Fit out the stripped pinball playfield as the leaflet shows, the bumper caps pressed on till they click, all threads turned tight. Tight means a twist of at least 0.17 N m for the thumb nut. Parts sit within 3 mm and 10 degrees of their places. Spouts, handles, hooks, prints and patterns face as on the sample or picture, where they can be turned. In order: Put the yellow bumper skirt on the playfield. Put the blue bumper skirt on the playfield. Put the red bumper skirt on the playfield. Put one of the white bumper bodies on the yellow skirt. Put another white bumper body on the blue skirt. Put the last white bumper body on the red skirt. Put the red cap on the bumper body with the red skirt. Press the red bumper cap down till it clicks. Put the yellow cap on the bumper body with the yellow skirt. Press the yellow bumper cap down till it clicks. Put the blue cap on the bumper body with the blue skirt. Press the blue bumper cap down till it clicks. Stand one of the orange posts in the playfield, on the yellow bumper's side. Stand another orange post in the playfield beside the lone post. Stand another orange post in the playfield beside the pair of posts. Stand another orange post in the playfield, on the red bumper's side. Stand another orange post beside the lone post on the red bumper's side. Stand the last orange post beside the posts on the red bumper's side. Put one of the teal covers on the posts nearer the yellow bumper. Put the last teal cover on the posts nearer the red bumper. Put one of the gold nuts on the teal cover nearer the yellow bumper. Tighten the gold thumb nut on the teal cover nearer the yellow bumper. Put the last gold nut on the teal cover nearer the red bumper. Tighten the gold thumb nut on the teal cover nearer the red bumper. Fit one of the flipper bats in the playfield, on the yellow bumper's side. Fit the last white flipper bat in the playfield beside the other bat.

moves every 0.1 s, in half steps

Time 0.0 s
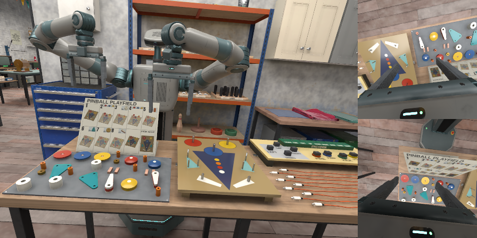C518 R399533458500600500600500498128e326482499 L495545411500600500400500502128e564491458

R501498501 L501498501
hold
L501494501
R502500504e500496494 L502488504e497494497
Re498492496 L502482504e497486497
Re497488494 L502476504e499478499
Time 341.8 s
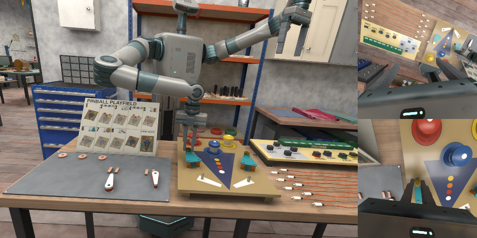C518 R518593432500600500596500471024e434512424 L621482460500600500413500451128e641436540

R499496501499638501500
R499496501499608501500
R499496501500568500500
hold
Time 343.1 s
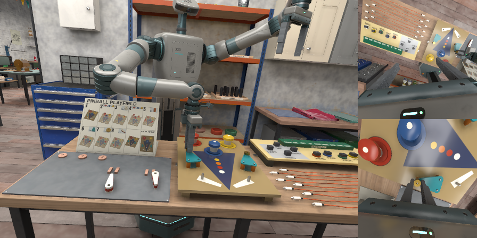C518 R518593432500600500517500401024e433519426 L621482460500600500413500451128e641436540

hold
R499496501501528501500
hold
hold
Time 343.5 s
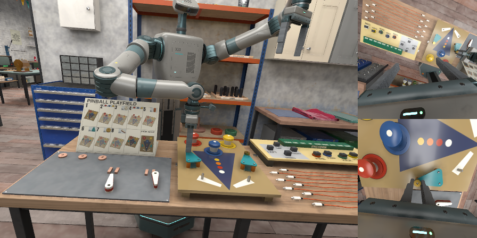C518 R518593432500600500491500400024e433521427 L621482460500600500413500451128e641436540

hold
hold
R499496501501544501500
R499496501500588500500
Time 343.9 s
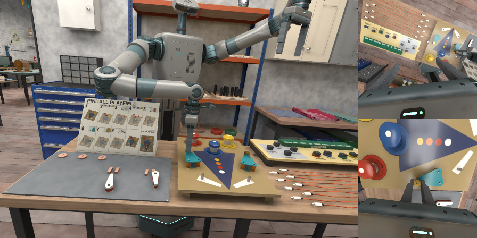C518 R518593432500600500490500401024e433522427 L621482460500600500413500451128e641436540

R499496501500626500500
R499496501500634500500e501526511
R499496501500604500500
hold
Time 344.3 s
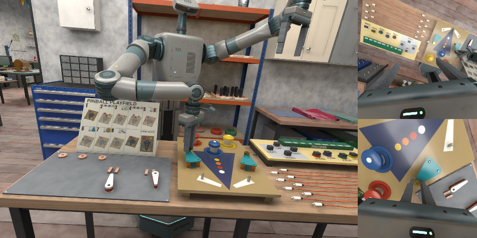C518 R518593432500600500432500427024e433525429 L621482460500600500413500451128e641436540

hold
hold
hold
hold
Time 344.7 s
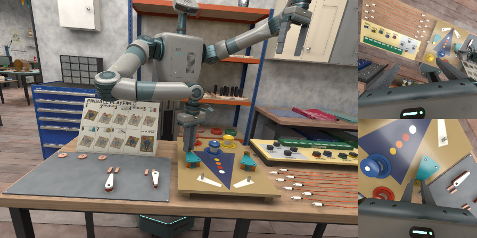C518 R518593432500600501424500435023e433526429 L621482460500600500413500451128e641436540

R499496501500536500500
R499496501500560500500
R499496501500560500500
hold
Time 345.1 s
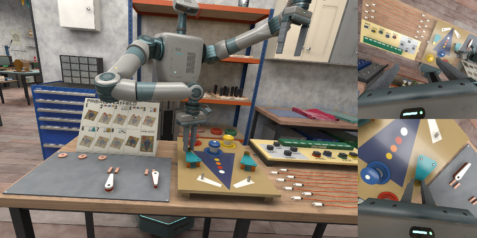C518 R518593432500600501412500452023e433527430 L621482460500600500413500451128e641436540

R499496501500520500500
hold
hold
hold
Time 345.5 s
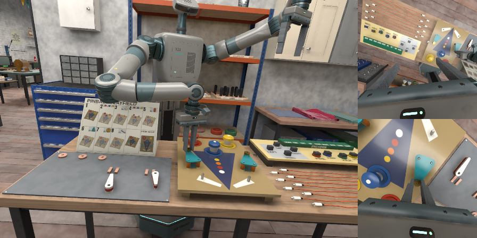C518 R518593432500600501410500457022e433528430 L621482460500600500413500451128e641436540

R499496501500506500516
hold
hold
hold
hold
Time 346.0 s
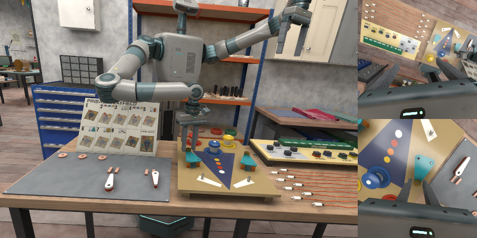C518 R518593432500600501409500459038e433528430 L621482460500600500413500451128e641436540

hold
R499498501
R493484499
R484470491500502500500
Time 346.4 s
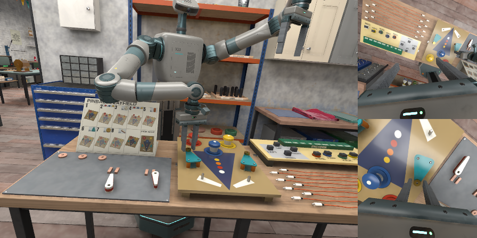C518 R518593432500600501409500460038e433528430 L621482460500600500413500451128e641436540

R456464474499504499500
R428468454500506500500
R402478438500508500500
R389484429500508500500
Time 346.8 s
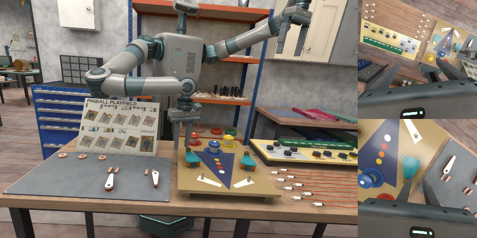C518 R507588425500600501407500463038e424523430 L621482460500600500413500451128e641436540

R380492424500510500500
R376496420500510500500
R374496418500510500500
R373496417500510500500
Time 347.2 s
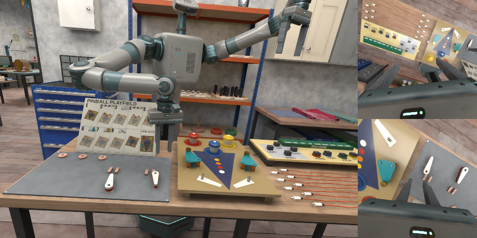C518 R489587412500600501405501467038e408518434 L621482460500600500413500451128e641436540

R371496419499510501500
R371498419499510501500
R376500420499510501500
R380504421e446468524
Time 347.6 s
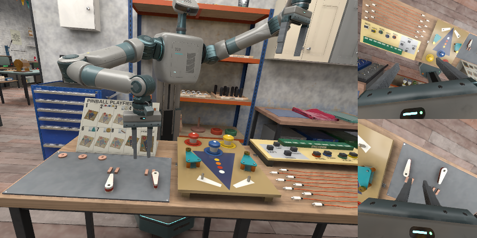C518 R472587401500600501404500472038e395512438 L621482460500600500413500451128e641436540

R384510425497508500500e458474519
R392520432497508500500e465480517
R405532438499508499500
R418544447500508500500
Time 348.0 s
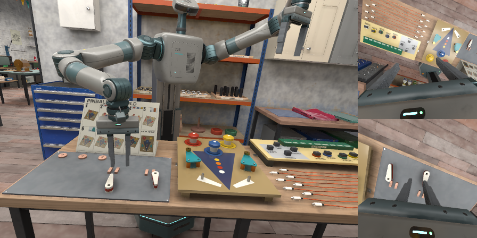C518 R455590389500600501403501476038e389509442 L621482460500600500413500451128e641436540

R437556462
R458560475499506501500
R477556487
R488544495
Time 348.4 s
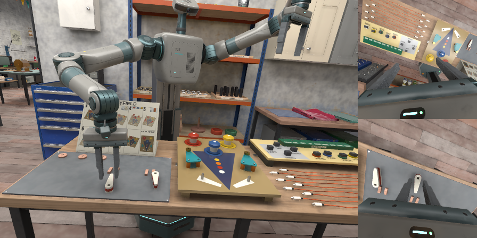C518 R447599384500600501402501479038e388511443 L620482460500600500413500451128e641436540

R497528500
R500514503
hold
hold
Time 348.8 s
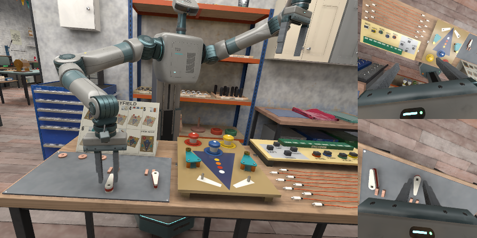C518 R446603383500600501402500479038e389512443 L621482460500600500413500451128e641436540

hold
hold
R500498503
hold
R502500504
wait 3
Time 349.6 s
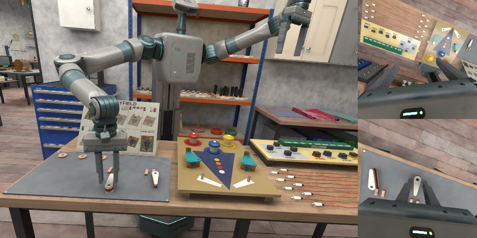C518 R446604384500600501402500479038e389513443 L621482460500600500413500451128e641436540

hold
R501512501
R501524501
R501536501
R501536501
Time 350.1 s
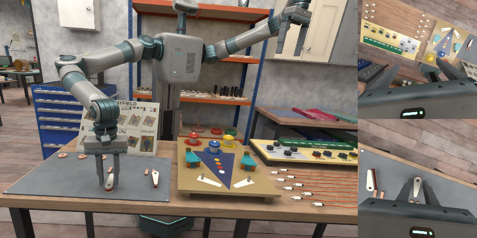C518 R446607384500600501402500479038e390514443 L621482460500600500413500451128e641436540

R501528501
R501518501
R500508503
hold
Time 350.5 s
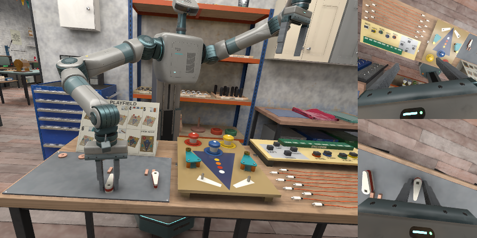C518 R446611383500600501402500479038e391516443 L621482460500600500413500451128e641436540

hold
hold
R500498503497500500462
hold
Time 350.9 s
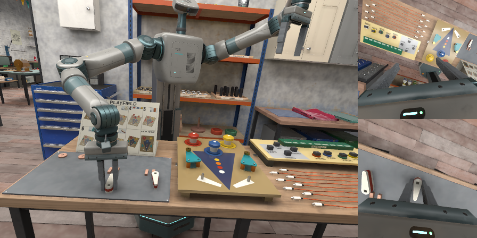C518 R446611383500600500402500479029e391516443 L621482460500600500413500451128e641436540

hold
R500498503500500500500
R500494503
R501478501500496500500
R506454503500492500500
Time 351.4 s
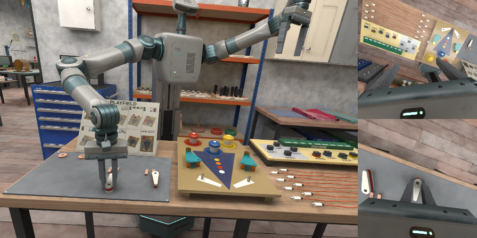C518 R446610383500600500402500479024e391516443 L621482460500600500413500451128e641436540

R519426503500480500500
R536406505500466500500
R561404507500456500500
R585412510500450500500
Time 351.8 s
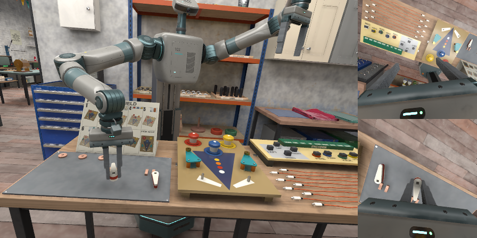C518 R452597384500600500407500462024e390512442 L620482460500600500413500451128e641436540

R610432510500448500500
R624448509500448500500
R632466512500446500500
R637476513500446500500
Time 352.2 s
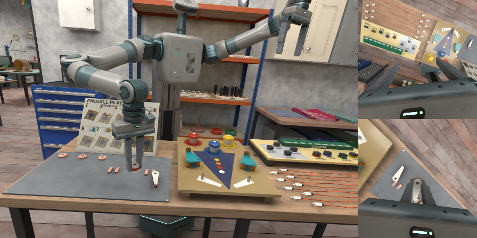C518 R468590385500600500419500441024e400512436 L621482460500600500413500451128e641436540

R638486514500446500500
R639490513500446500500
R639494513500446500500
R641496511499446499500e620510463
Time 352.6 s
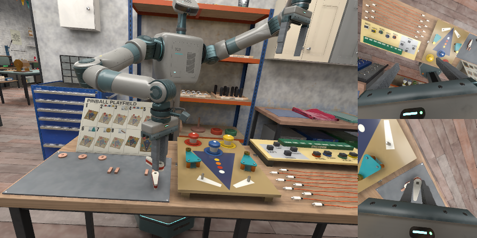C518 R492588387500600500443500418024e415515429 L621482460500600500413500451128e641436540

R641496514499446499500e622506467
R641496514499446499500
R639496513499446499500
R639496513499446499500
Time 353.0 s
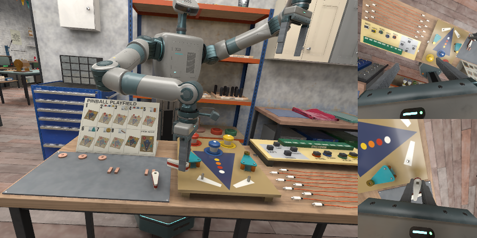C518 R514588389500600500469500405024e434516425 L621482460500600500413500451128e641436540

R639498513499446499500
R639496513499446499500
R639498513499446499500
R638496512499446499500
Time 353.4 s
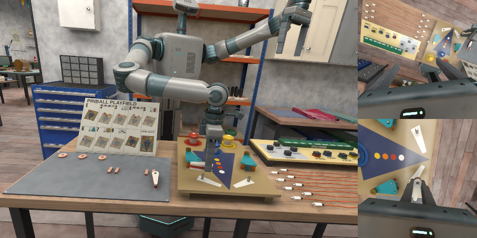C518 R535588390501600500497500400024e454515424 L621482460500600500413500451128e641436540

R638496512499446499500
R637498513499446499500
R634498513499448499500
R631502513497450500500
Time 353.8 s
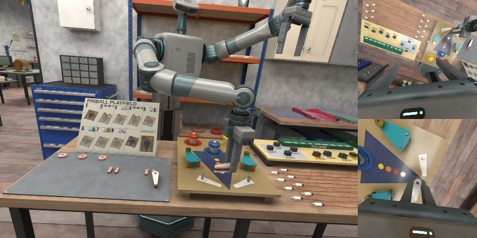C518 R557589392501600501526501403024e475513426 L621482460500600500413500451128e641436540

R619504511497454500500
R604508510497458500500
R573516509499470499500
R541522505499480499500
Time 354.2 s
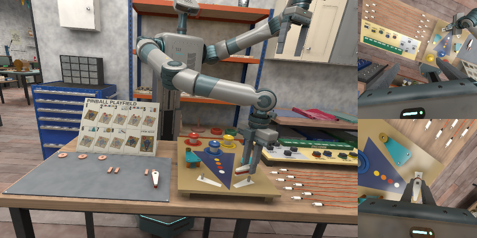C518 R573591394500600500546500411024e496511433 L621482460500600500413500451128e641436540

R516520503
R501514501
hold
hold
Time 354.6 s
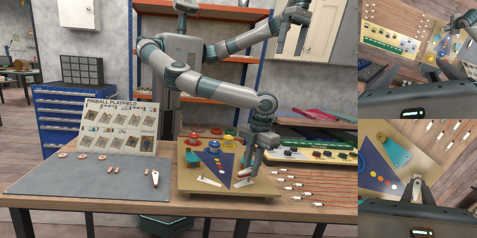C518 R574593394501600500548500412024e499512435 L621482460500600500413500451128e641436540

hold
hold
hold
hold
R493496502
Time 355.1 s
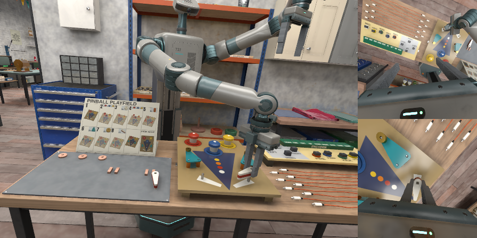C518 R574593394501600500548500412024e499512435 L621482460500600500413500451128e641436540

hold
hold
hold
hold
R496504504500502500500
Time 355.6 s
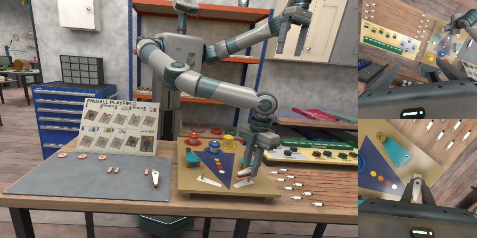C518 R574593394501600500548500412024e499512435 L621482460500600500413500451128e641436540

R496510504
R496514504
R494518503
R496524502499500501500
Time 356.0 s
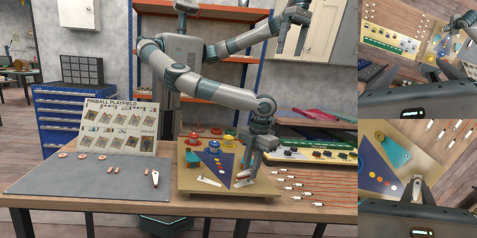C518 R573596394500600500547500412024e499513436 L621482460500600500413500451128e641436540

R496532502
R497534503
R497534503
R497528503
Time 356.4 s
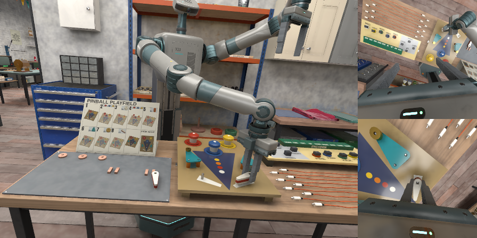C518 R573599394500600500547500412024e501515437 L621482461500600500413500451128e641436540

hold
hold
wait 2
R496510504
R496516504
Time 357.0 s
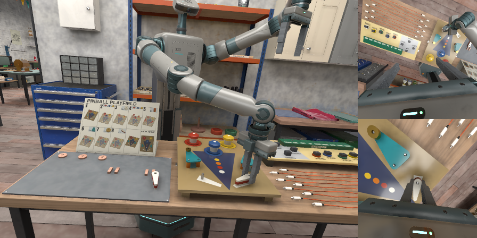C518 R573601394500600500547500412024e502515438 L621482460500600500413500451128e641436540

R496518504
R497518503
hold
hold
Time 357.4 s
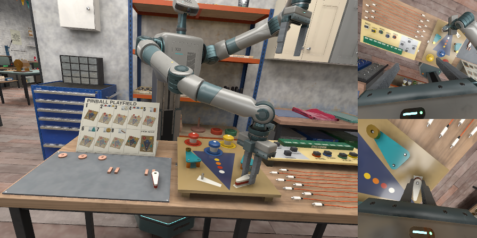C518 R573601394500600500547500412024e503515438 L621482461500600500413500451128e641436540

R497512503
R497508503
R497504503
R497502503
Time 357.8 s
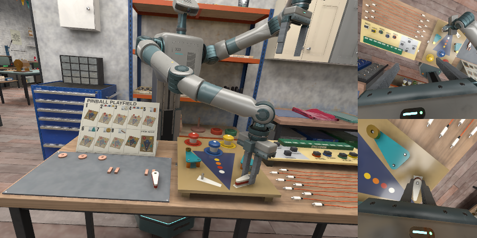C518 R573601394500600500547500412024e503515438 L621482460500600500413500451128e641436540

hold
hold
hold
R497502503500500500514
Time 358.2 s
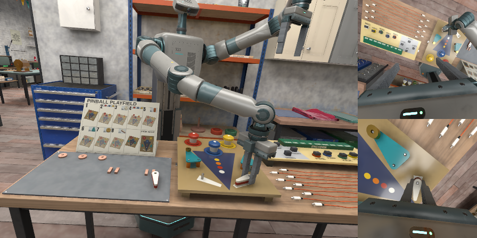C518 R573601394500600500547500412024e502515438 L621482460500600500413500451128e641436540

hold
hold
hold
R496492504
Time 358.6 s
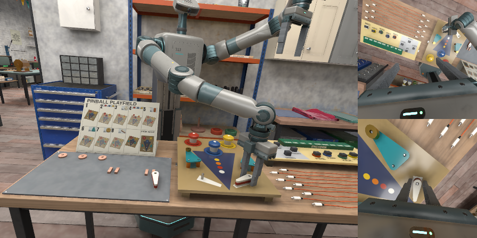C518 R574602394499600500547500412038e503516438 L621482460500600500413500451128e641436540

R494476503
R492458503500502500500
R479444502501514499500
R462440506501528499500
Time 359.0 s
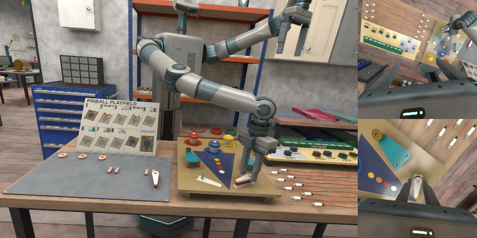C518 R572596394500600500545500410038e500514436 L621482460500600500413500451128e641436540

R441448509501542499500
R425462511500548500500
R414474511500550500500
R410484513500552500500
